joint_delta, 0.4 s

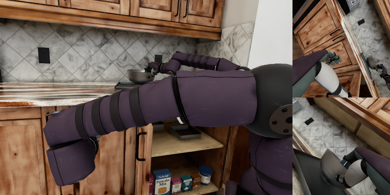R joints 13 15 7 66 99 -23 -129, 751 -473 503, 61 -43 -67, 64 -22 73, 0, tips 15 34 139, 21 51 140, 3 46 140, -12 51 136, -28 61 121. L joints -1 12 -17 95 69 67 0, 572 158 386, -9 -100 1, -93 8 37, 114, tips 15 24 137, 21 -109 141, 4 -109 141, -13 -110 136, -28 -111 118. Torso joints 178. Camera 227 598 610, 43 -88 -21, -89 -45 5

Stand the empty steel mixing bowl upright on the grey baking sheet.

R491499489516455505549500t499528488i499485492m502489493r501495497l500499500
